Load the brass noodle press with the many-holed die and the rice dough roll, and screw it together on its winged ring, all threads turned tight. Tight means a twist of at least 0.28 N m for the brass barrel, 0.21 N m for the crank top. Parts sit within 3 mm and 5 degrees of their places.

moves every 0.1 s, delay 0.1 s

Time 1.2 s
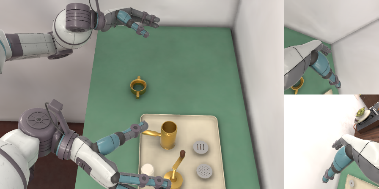C550 R507674356594515532530512405119t521486652i530630654m506630655e388649273 L509716509591519464473464411119t521513652i530370654m506370654e410785560

hold
B497498505
B488492518
B476483535
B466474550
B459468561
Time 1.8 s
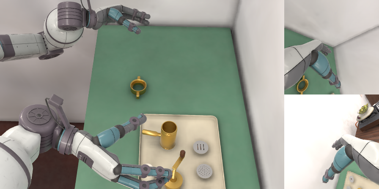C550 R505674366590515540539512409119t521486652i530630654m506630655e394649272 L493717517594520472481463409119t521513652i530370654m506370654e389785559

B455465567
B455465567
B459468562
B466474552
B475481538
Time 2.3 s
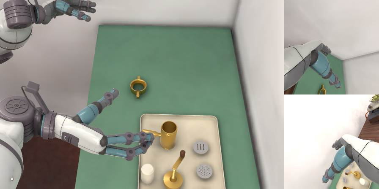C550 R493674383580515558557512419119t521486652i530630654m506630655e404648269 L450716530598519493500464407119t521513652i530370654m506370654e344785551

B486490521
hold
hold
hold
hold
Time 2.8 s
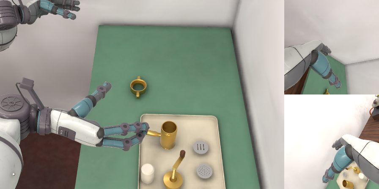C550 R491674389577515562561512422119t521486652i530630654m506630655e409649269 L440717532598520498506463407119t521513652i530370654m506370654e329785545

hold
hold
hold
hold
Rt506503501i500503499m500501500
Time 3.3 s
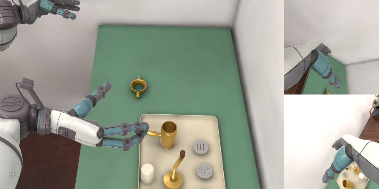C550 R491674388577515563561512422119t521486652i530630654m506630655e409649269 L440717532598520498506464407119t521513652i530370654m506370654e329785545

Rt542529502i502516493m500510499
Rt570565487i505533481m500527494
Rt564597461i507541470m500544482
Rt518605443i505527478m501540479
Rt484577454i503514487m501528480
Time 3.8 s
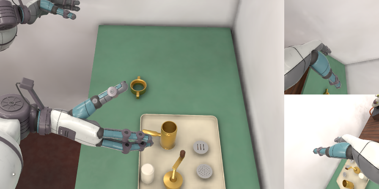C550 R491674388577515563561512422067t601585618i536670628m506675639e409649269 L439716532598520498506464407119t521513652i530370654m506370654e328785545

Rt475541475i501505494m500514488
Rt485515491i501505495m500507493
Rt490505499i500501499
R499502501502501504500t497501500i501505494 Lt500497501i500503501m500503500
R498505503506502510500t498501499 Lt500494501i500507501m500507500
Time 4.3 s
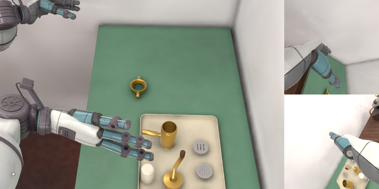C550 R491675388577516562561514422034t574627593i537674624m506689626e409648269 L439716532598520498506464407119t521513652i530371654m506370654e328785545

R496506504510503514500t499501499 Lt500491501i500510501m500510500
R496508505511503516500i500500499 Lt500490500i500510500m500511500
R496509505510504516500 Lt500490500i500509500m500511500
R495511505510504516500i500500499 Lt500489500i500509500m500510500
R495511506510504516500i500505494 Lt500489500i500510500m500510500
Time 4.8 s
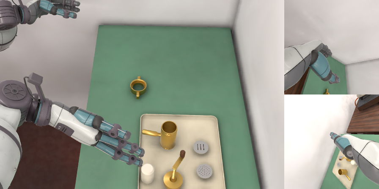C550 R488679391575524561548545424032t573628592i537672626m506689626e409645272 L439716532598520498506464407089t522497653i530387655m506387654e329785545

R494512507510504517500 Lt500499500i500499500m500501500
R494512507509505517500 Lt500496500i500501500m500501500
R494513507509505516500 Lt500499500m500502500
R494514507509506516500i500500499 Lt500496500m500505500
R494515507510506516500 Lt500496500i500503500m500505500
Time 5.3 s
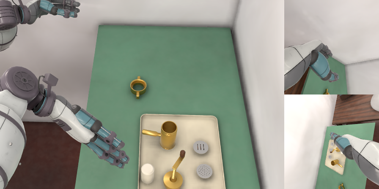C550 R485686394573533560526567431034t573628592i537675623m506689626e411644275 L439716532598520498506464407079t522491653i530391655m506392654e329785545

R494513507510506516500i500500499 Li500504500
R494514507509506516500i501505494 Lm500502500
R494514508509507515500 Li500499500
R494514508509507515500 Lt500496500i500501500m500502500
R494514507509508515500 Lt500499500m500501500
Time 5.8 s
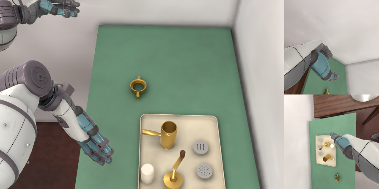C550 R481695399569543557494583445034t573628592i537674624m506689626e415643278 L439716532598520498506464407071t522487653i530394655m506397655e329785545

R494514507509508516500i500500499 Lt500499500i500501500
R494514507509508515500e511507503 Lt500501500i500502500m500499500
R494514507509508515500i500500499
R494514507509509515500i500505493
R494514507508509515500
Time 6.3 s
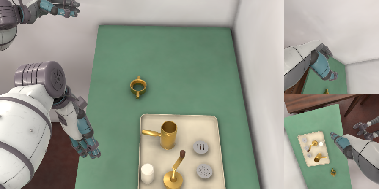C550 R478702402566552554463585463032t573628592i537671627m506689626e420646280 L439717532598520498506464407069t522487653i530397655m506397655e328785545

R494515507508509515500
R494515508508509514500
R494514507508510514500i501504495 L504500495504501502500
R494514507508511514500 L511501487511502505500
R494514507508511514500 L517502480515504507500
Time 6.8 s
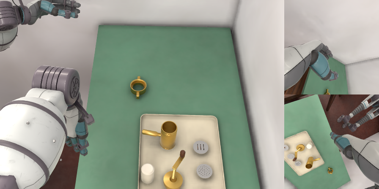C550 R475710406561560551439577483034t573628592i537674624m506689626e423648281 L441717530598522498506468406069t522487653i530397655m506397655e329784546

R494515507508511514500i500500499 L521502475517505508500e518484509
R494515507508511514500 L524503472517505508500e523484507
R494514507508511514500i500500499 L526503470517506508500e527485503
R494514507508511514500i501505493 L527503469516507508500e528487500
R494514507507512513500 L526503468516507508500e528488499
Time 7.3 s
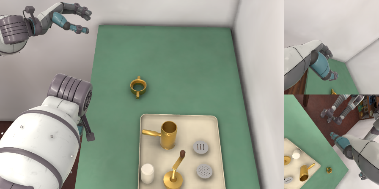C550 R471718410555569547419557511032t573628592i537671627m506689626e427653281 L454719515593538499498502400069t522487653i530397655m506397655e343775549

R494515507507513513500 L526504469516508508500e527488498
R494514508507513513500 L526504469515508508500e527488497
R494515507507513513500 L526504469515509508500e526488496
R494515507506513512500 L526503469515509508500e525487496
R495511505505510509500 L520503476511508506500e519491496
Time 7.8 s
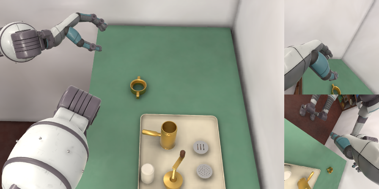C550 R468727414549576542414535537033t573628592i537674624m506689626e430657280 L467722498586551499482529406069t522487653i530397655m506397655e358768547

R497505503503504505500 L510501488505504502500e509495499
Le501499500
L499499501500501500500
hold
L500500500
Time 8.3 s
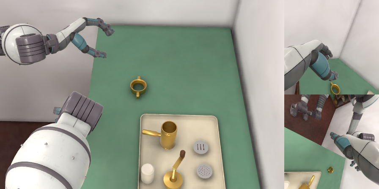C550 R467728415547577543414530541033t573628592i537674624m506689626e430659280 L470722495584554499478533408069t522487653i530397655m506397655e360766547

R499503501501503502500 L506501493503502502500
R497509504503509507500 L517502481509506505500
R495513507505513511500 L525503472513509507500e524488493
R494515507505515512500 L528505468514510508500e525485493
R494515507505515512500 L527504468514511508500e525485493
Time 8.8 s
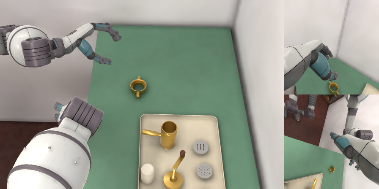C550 R465733417544581539419516557033t573628592i537674624m506689626e431660280 L479724485579561499465544418069t522487653i530397655m506397655e369762544

R493514508505515512500 L526503469513512508500e524485493
R493514508505515511500 L526504469513512508500e523485492
R494514507505515511500 L527504469513512508500e522483492
R494514507504516511500 L527504468512513508500e522483491
R494515507504516511500 L527504468511514508500e521484491
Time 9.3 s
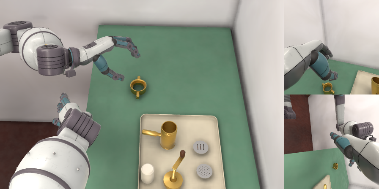C550 R461741421537587534438496578033t573628592i537674624m506689626e431659281 L492727468569573500442555440069t522487653i530397655m506397655e382754539

R494514508504516510500 L526504469511514508500e521484490
R493515508503516510500 L526504469511514508500e521483489
R493515507503517510500 L527503469510515508500e521482488
R494515507503517510500 L527503469510515508500e521482487
R494514507503517510500 L527504469510515508500e521482486
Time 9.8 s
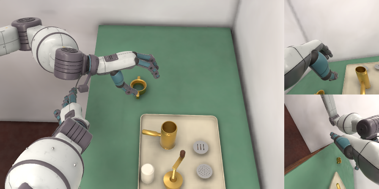C550 R458748424530591529463483591033t573628592i538674624m506689626e431651287 L504729454558581500423554466069t522487653i530397655m506397655e391746534

R494514507502517509500 L527504468509515508500e521481485
R495513507502517509500 L527504468508516508500e521481484
R495512507501517509500 L527503469508516508500e521481482
R495512506501517508500 L527504469507516508500e521483479
R496510505501517508500 L527504468506516507500e521482477
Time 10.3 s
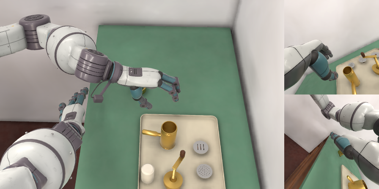C550 R455756428522595524500476597033t573628592i538674624m506689626e431635306 L519732435543590500410543501069t522487653i530397655m506397655e406733522

R496510505500518508500e500482532 L527505469506517507500e520481476
R497510505500518508500e501486530 L528504469506517508500
R497509505500518507500e503493523 L528505469506517508500
R497508504500517507500e507501513 L527507469505517508500
R497507503499517507500e509506507 L527510469504517508500
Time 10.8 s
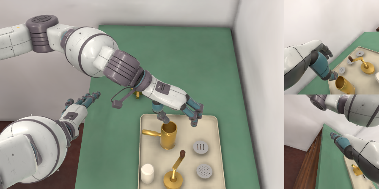C550 R453760431514597518535478591033t573628592i538674624m506689626e432630319 L533735419529596500410527533069t522487653i530397655m506397655e417723507

R497507503499518507500e511508506 L526513470504517508500
R498505503499514505500e509507504 L525518471503517507500
R499502501499507502500e505504501 L524521473503517507500
L521527477502518508500e515491457
R500500500 L518529480502518508500e513486457
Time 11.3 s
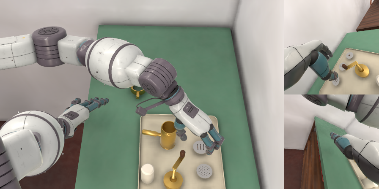C550 R452763432509599514554483583033t573628592i537674624m506689626e436632321 L545746404514599500422511562069t522487653i530397655m506397655e427718484

L514530486502517508500e511486456
L510530490501517508500e509489453
L507527495500515507500e506491455
L504525497500512505500e504496459
L502518499501507503500e502499469
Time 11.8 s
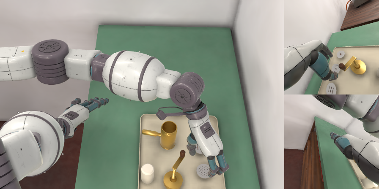C550 R452763432510598514554483583033t573628592i537674624m506689626e436633321 L549761399501600499442501581069t522487653i530397655m506397655e431713460

Le501500485
L500501500
L500500500500500500500
hold
hold
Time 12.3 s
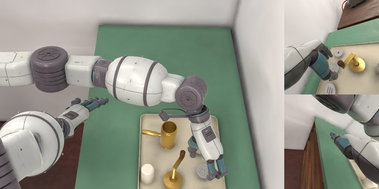C550 R452763432510598514553483583033t573628592i538674624m506689626e436633321 L549763399500600500444500583069t522487653i530397655m506397655e431713455

hold
L503511502
L507522504
L507526503
L505522500
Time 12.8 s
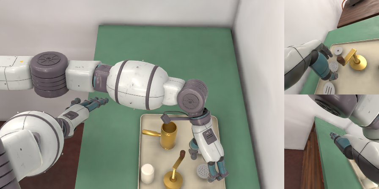C550 R452763432510598514553483583033t573628592i538674624m506689626e436633321 L551769400500600500444500583069t522487653i530397655m506397655e431715451

L502515500
L500511500
L500509501
L501508500
L501505500
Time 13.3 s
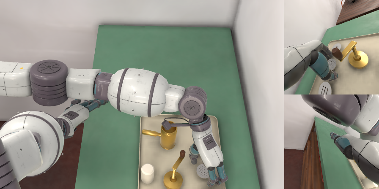C550 R452763432510598514553483583033t573628592i538674624m506689626e436633321 L552776401500600500444500583070t522487653i530397655m506397654e431718444

hold
hold
Li500499500
L500502500t500498500i500501500m500502500
L501500499t500495500i500505500m500505500
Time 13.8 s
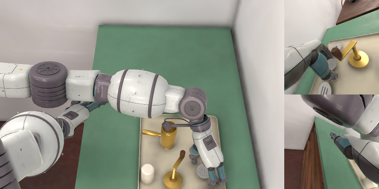C550 R452763432510598514553483583033t573628592i538674624m506689626e436633321 L552776400500600500444500583069t522487653i530398655m506397654e431718444

L501497499
Lt500495500i500505500m500505500
Lt500496500i500505500m500505500
Lt499496500i500505500m500505500
Lt499496500i500506500m500505500
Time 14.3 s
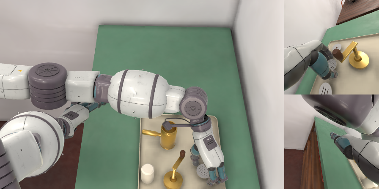C550 R452763432510598514554483583033t573628592i538674624m506689626e436633321 L552775400500600500444500583056t522481653i530405655m506404655e431717441

Lt500496500i500506500m500505500
Lt500496500i500506500m500505500
Lt500496500i500502500m500505500
Lt500499500i500502500m499500500
Lt500496499i500504499m500500499
Lt501492499i500506499m500502499
Lt501490498i500507498
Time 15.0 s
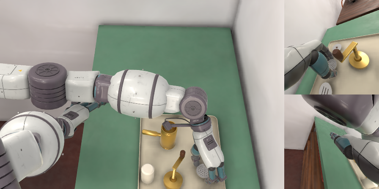C550 R452763432510598514553483583033t573628592i537674624m506689626e436633321 L552775400500600500444500583046t521477653i530411655m506410654e431717441

L500499500i500506499
L500495500t501490499i500507499m500504500
L500491500m500504499
L500486500
L500482500
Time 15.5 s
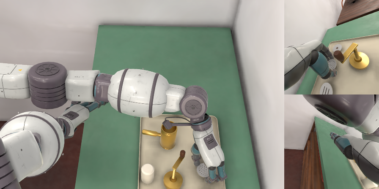C550 R452763432510598514554483583033t573628592i537674624m506689626e436633321 L552773400500600500444500583045t521477653i530412655m506411655e431716442

L500478500
L500479500
L500486500
hold
hold
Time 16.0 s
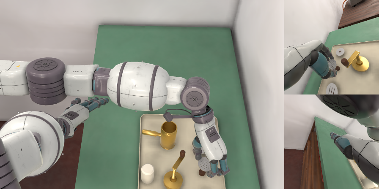C550 R452763432510598514553483583033t573628592i537674624m506689626e436633321 L552764400500600500444500583045t521477653i530412655m506411654e431711441

hold
hold
hold
L498490503500497500500
L496480507500494500500e501500558
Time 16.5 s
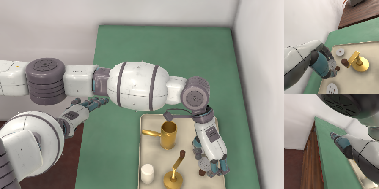C550 R452763431510598515554482583033t573628592i538674624m506689626e436633321 L552762400500600500443500582045t522477653i530412655m506411654e431711446

L494475513500493500500
L489472519499492500500
L483468527499491500500
L477471538499490500500e485486575
L474479545499489500500e481487573
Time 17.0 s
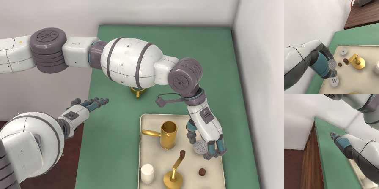C550 R452763432510598515553482583033t573628592i537674624m506689626e436633320 L545748412500600501431500572045t522477653i530412655m506411654e428706479

L472489549499489500500e477492570
L471496549499489501500e474496564
L471503550499489501500e473498559
L471506550500490501500e471499554
L471507550500490501500e469499550
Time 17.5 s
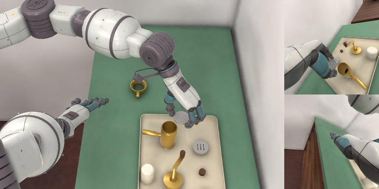C550 R452763432510598515554482583033t573628592i537674624m506689626e436633320 L530747438501600501418500557045t522477653i530412655m506411654e414703513

L472507549500489501500e469498545
L472507549500489501500e468499542
L472508549500489501500t500490499e466500540
L472507549500489501500e464499538
L472508548500490501500e464500535
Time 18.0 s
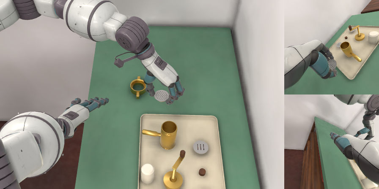C550 R452763432510598515553482583033t573628592i537674624m506689626e436633320 L516751464500600501408500539045t521477653i530412655m506411654e396703536

L472508548500490501500e463501533
L472509548500489501500e462502531
L474512544500489500500e466503526
L477517539500490501500e469506522
L484522528500491501500e478507515
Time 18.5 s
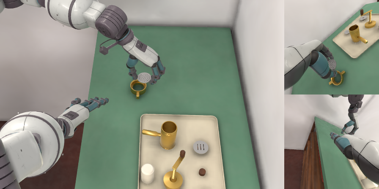C550 R452763432510598515553482583033t573628592i538674624m506689626e436633321 L502757487500600500402500520045t521477653i530412655m506411654e377705551

L491524517500492501500
L497516507
L499507502501499500500
hold
hold
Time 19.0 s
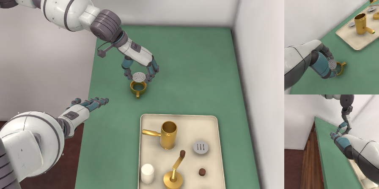C550 R452763432510598514554483583033t573628592i537674624m506689626e436633321 L499764492500600501401500513045t521477653i530412655m506411654e374707554

L499508500
L498516500
L498519500
L500515500
L500512500
